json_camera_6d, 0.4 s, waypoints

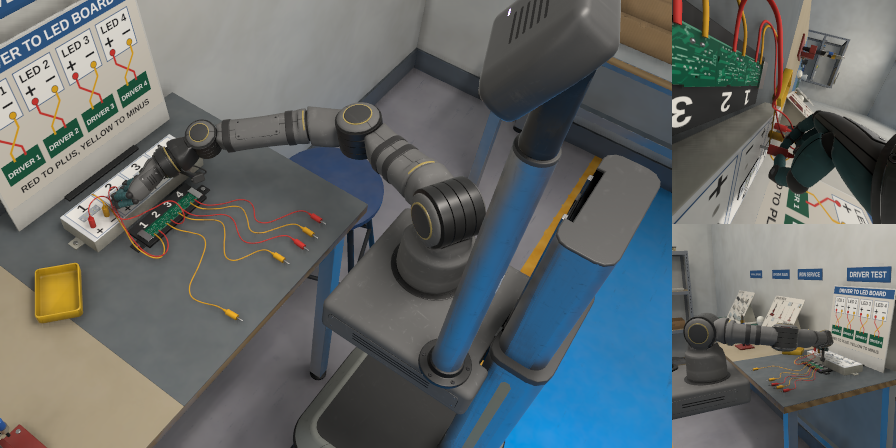R -446 -57 1357, -87 16 47, -25 67 -70, 2, tips 14 28 90, 15 47 92, 6 37 56. Base. Camera 1117, 7 -62 -78
{"arm": {"position": [-0.446, -0.057, 1.357], "rotation": [0.429, 0.726, 0.538, -0.251, 0.668, -0.700], "gripper": 0.002, "thumb": [0.014, 0.028, 0.090], "index": [0.015, 0.047, 0.092], "middle": [0.006, 0.037, 0.056]}, "base": [0.000, 0.000, 0.000]}

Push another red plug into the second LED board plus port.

{"arm": {"position": [-0.448, -0.053, 1.365], "rotation": [0.429, 0.726, 0.538, -0.251, 0.668, -0.700], "gripper": 0.000, "thumb": [0.018, 0.050, 0.076], "index": [0.021, 0.027, 0.076], "middle": [0.006, 0.037, 0.054]}, "base": [0.000, 0.000, 0.000]}
